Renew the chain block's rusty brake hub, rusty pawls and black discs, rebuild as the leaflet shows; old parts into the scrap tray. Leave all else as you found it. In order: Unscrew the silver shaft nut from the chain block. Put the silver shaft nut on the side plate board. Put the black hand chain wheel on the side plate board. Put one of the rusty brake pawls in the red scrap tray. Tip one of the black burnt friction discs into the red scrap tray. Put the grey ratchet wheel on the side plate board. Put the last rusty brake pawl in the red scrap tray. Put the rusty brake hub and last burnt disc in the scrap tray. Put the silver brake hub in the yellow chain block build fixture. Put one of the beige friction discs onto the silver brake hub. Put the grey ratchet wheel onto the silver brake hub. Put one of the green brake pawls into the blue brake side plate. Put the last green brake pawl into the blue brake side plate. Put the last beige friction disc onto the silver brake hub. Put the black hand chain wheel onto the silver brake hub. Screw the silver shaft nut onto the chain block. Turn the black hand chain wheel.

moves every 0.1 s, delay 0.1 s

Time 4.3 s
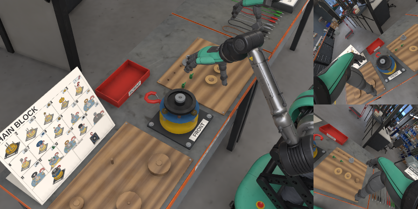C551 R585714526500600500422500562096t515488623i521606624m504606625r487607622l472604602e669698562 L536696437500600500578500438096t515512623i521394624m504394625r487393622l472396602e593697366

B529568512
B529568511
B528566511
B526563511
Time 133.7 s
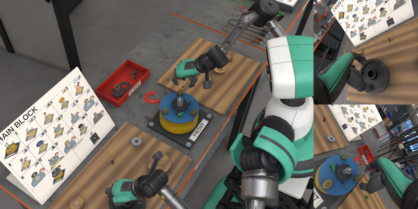C551 R526750481503597523402498521023t516520625i515573626m506543573r490541564l478539558e604702531 L473773372500600500596500472075t515498624i524409625m507409625r490460566l478460560e559751314

R515516555499495499500r500499501
R515520554499494499500r500499501l501500501
R515526552499494499500r500500501
R515528550500493500500
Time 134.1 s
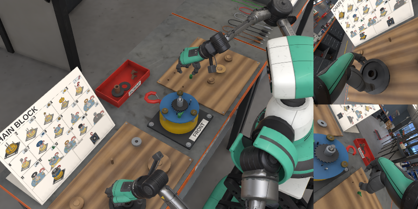C551 R531756503502598521401499514023t515520625i515573626m506543574r490540565l478539559e623711542 L473773371500600500596500472075t515498624i524409625m507409625r490460566l478460560e559751314

R515530547500493500500e541520508
R513534541500495499500
R510537533500497499500
R507537523500498500500
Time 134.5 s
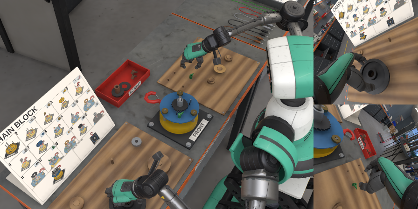C551 R537768521501598521400500505023t515520625i515573626m506543574r490540566l479539560e639720546 L473773372500600500596500472075t515498624i524409625m507409625r490460566l478460560e559751314

R504532514
R502519507
R501507502500500500500
hold
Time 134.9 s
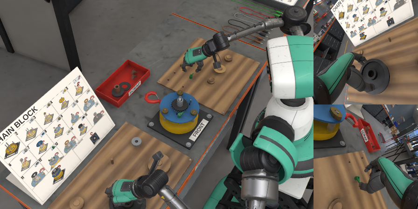C551 R539781528501598521400500503023t515520625i515573626m506543574r490540566l479539560e643725546 L473773372500600500596500472075t515498624i524409625m507409625r490460566l478460560e559751314

hold
R500500500
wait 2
R501507498t500505500i500494500
R501515496500501500500
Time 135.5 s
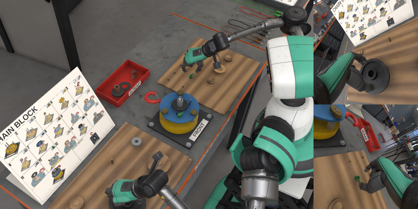C551 R539781528501598521400500503023t515520625i515573626m506543574r490540566l479539560e643725546 L473773372500600500596500472075t515498624i524409625m507409625r490460566l478460560e559751314

R501520496t500505500i500494500
R500517498t500505500i500494500
R500511499t499504500i500494500
Rt499505500i500494500
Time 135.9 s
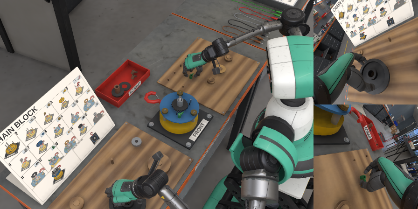C551 R539788527501598521400500504012t516527625i515565626m506543574r490540566l479539560e642728547 L473773372500600500596500472075t515498624i524409625m507409625r490460566l478460560e559751314

Rt499505500i500494500
Rt500505500i501494500
Rt500505500i501494500
Rt500503500i500496500
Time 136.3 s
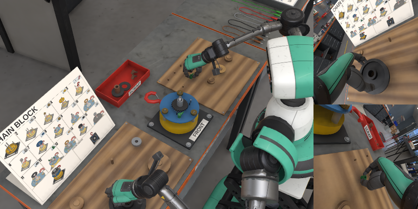C551 R539789527501598521400500504004t515532625i516559626m506543574r490540566l479539560e642728547 L473773371500600500596500472075t515498624i524409625m507409625r490460566l478460560e559751314

Rt501504499i501494498
Rt501509497i502490496m500500497r500500497l500500498
Rt501511496i502489495
R501498501t501512496i502488496m500500497r500500497l501500497
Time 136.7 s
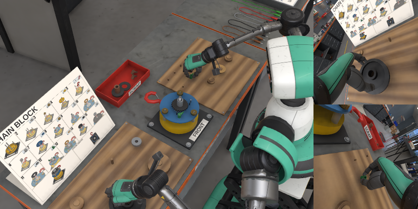C551 R539789527501598521400500504002t515533625i516557626m506543572r490540564l479539558e642728547 L473773371500600500596500472075t515498624i524409625m507409625r490460566l478460560e559751314

R501490500m500500497r500500497
R501480500i502487496m500500497l501500498
R500466499m500500497r500500497l500500498e502487499
R500457497500497500500t501512497m500500497r500500497l500500498e504484499
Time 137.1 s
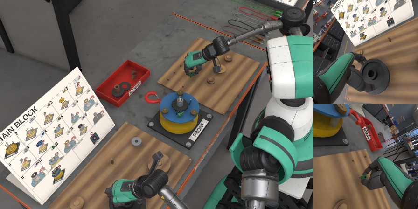C551 R539784527501598521400500504001t515534624i517557626m507544569r491540561l480539556e643727547 L473773372500600500596500472075t515498624i524409625m507409625r490460566l478460560e559751314

R500454489500487500500m500500497l500500498
R501459481500477500500m500500497r499501497l500501498
R501468475500470500500
R501478473500466500500t502513496m500501498l500501498
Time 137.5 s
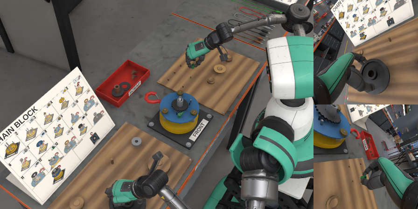C551 R539767522496598521401500483001t514534625i517557626m507544565r490541558l479540553e644722546 L473773371500600500596500472075t515498624i524409625m507409625r490460566l478460560e559751314

R501485472500465500500
R501487472500465500500m500501498r500501499l500501499
R501489472500465500500e487497500
R500489472500465500500
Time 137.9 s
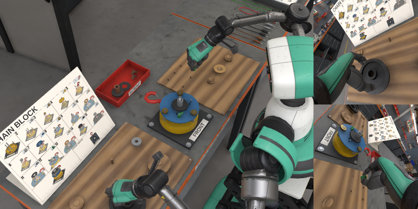C551 R540761511487598517420500440002t514534625i517557626m507545563r490541557l478541551e643722546 L473773372500600500596500472075t515498624i524409625m507409625r490460566l478460560e559751314

R500488472500465500500t503512496r500502499
R500489471500465500500
R499490470500465499500
R498491468500465499500e466497496
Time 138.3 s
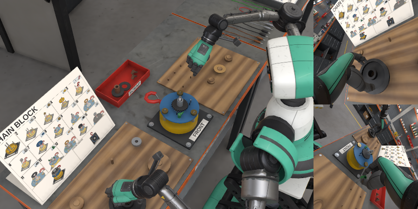C551 R540756499481598509457500410002t516534624i517557626m507545562r490543556l478542551e635721546 L473773372500600500596500472075t515498624i524409625m507409625r490460566l478460560e559751314

R496492464500465500500
R494494460500466500500
R492501458500469500500
R490508460500473500500
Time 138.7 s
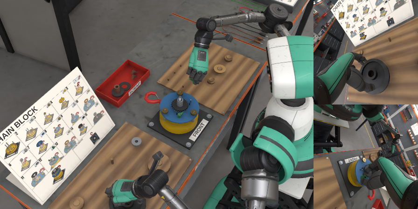C551 R538753484479598499504500400002t516534624i517557626m507545562r490543556l478542551e620720543 L473773372500600500596500472075t515498624i524409625m507409625r490460566l478460560e559751314

R490516470500482500500e467505487
R492520482500491500500e481505492
R496515493
R499506498499500500500
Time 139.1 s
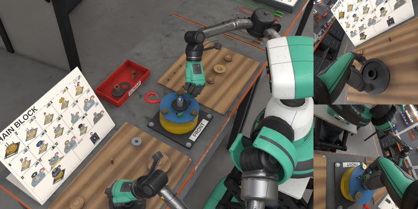C551 R534760473480598495526501403002t516534624i517557626m507545562r490543556l478542551e606722538 L473773371500600500596500472075t515498624i524409625m507409625r490460566l478460560e559751314

hold
hold
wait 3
R501500501498500501500
R502501501496500501500
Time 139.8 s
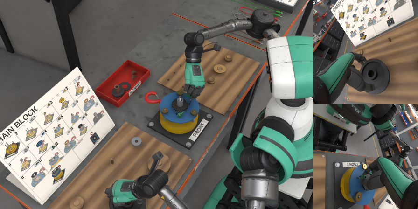C551 R534760473480598494526500403002t516534624i517557626m507545562r490543556l478542551e606723538 L473773371500600500596500472075t515498624i524409625m507409625r490460566l478460560e559751314

R502504501496500501500
R501507500
R501510500
R500511500
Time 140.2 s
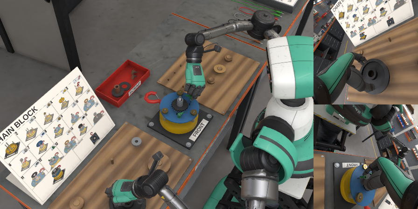C551 R534762473479597490526496403002t516534624i517557626m507545562r490543556l478542551e608725539 L473773372500600500596500472075t515498624i524409625m507409625r490460566l478460560e559751314

R500511500
R500510500
R501507500
hold
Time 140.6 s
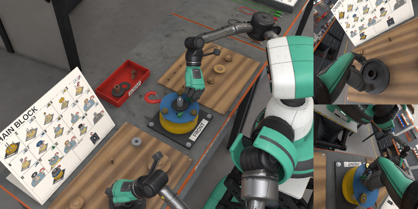C551 R535766473479597490526496403002t516534624i517557626m507545562r490543556l478542551e608728539 L473773371500600500596500472075t515498624i524409625m507409625r490460566l478460560e559751314

hold
hold
R500499500t501506499i501493498
Rt499500500i500499500
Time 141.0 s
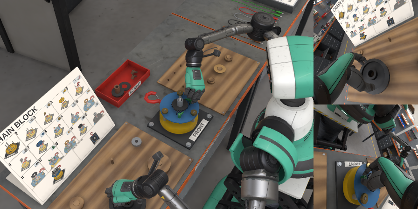C551 R535767473479597490526496403002t516534624i517557626m507545562r490543556l478542551e608728540 L473773371500600500596500472075t515498624i524409625m507409625r490460566l478460560e559751314

R500498500t500499500i500501500
R500496500t500499500i500502500
R500484500t501498499i500502499e500489499
R500471502500501499500t501498500i500503500
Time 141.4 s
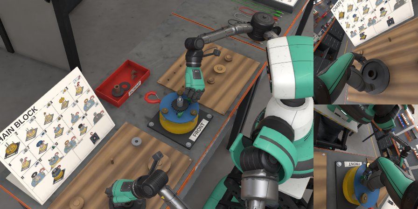C551 R535766473479597490526496403005t515532625i517559626m507545562r490543556l478542551e608728539 L473773372500600500596500472075t515498624i524409625m507409625r490460566l478460560e559751314

R501465509501510498500t500492500i499509500m500499504r500498504l500499501
R502471518501520496500t500488500i499514500r500499503l501497503
R503484528501529494500t499484500i499516499m500499508r500498507l501498505
R504497534500534493500t499483500i499517500r500500504l500499503e534493511
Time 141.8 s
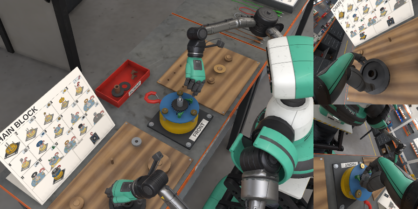C551 R535755476480598494513496401016t516525625i516567626m507544565r490542558l478540553e611722540 L473773371500600500596500472075t515498624i524409625m507409625r490460566l478460560e559751313

R507505537499537492500t499482500i499517500m500500506r500500504l500500502e539495511
R511507537498538492500t500482500i500517500m500500504r500500502l500500502e544496510
R517509537497538493500t500489500r500500502
R523510538497537493500
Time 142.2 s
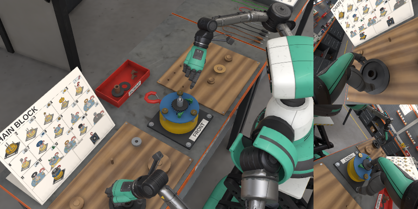C551 R538755491490599501464497407048t515503625i515589626m507543573r490541563l478539556e625720544 L473773372500600500596500472075t515498624i524409625m507409625r490460566l478460560e559751314

R528511539496537494500r500499501l500500502
R529511539495537494500r500499501
R530512539494537495500r500499501
R530512540494537495500l501500501
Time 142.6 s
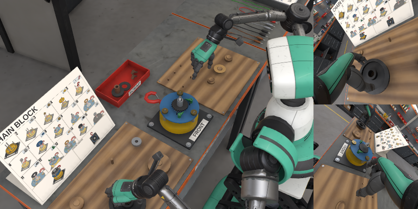C551 R548760506498600498422497438056t515498625i515595626m507543574r490541565l478539559e646722546 L473773372500600500596500472075t515498624i524409625m507409625r490460566l478460560e559751314

R531511540493538496500r500500501
R531512540493538497500
R532513540492537498500
R531516539493536499500
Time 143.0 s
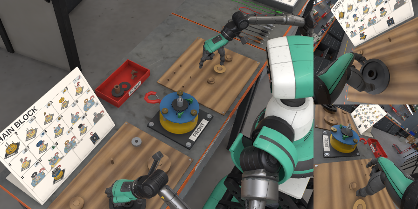C551 R560765522500599489401498486056t515498625i515595626m507543574r490540566l479539560e667728541 L473773372500600500596500472075t515498624i524409625m507409625r490460566l478460560e559751314

R528522535494530499500
R523529530495523500500
R516533522497513500500e517509488
R509531514499506500500e509507493 Le500504501
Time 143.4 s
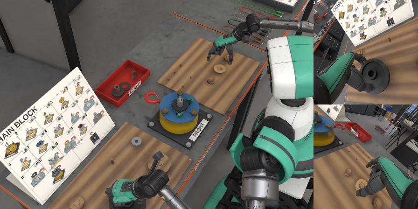C551 R571773536494598481404500528056t515498625i515595626m507543574r490540566l479539560e682732533 L473773371500600500596500472075t515498624i524409625m507409625r490460566l478460560e559751314

R504520506
hold
hold
hold
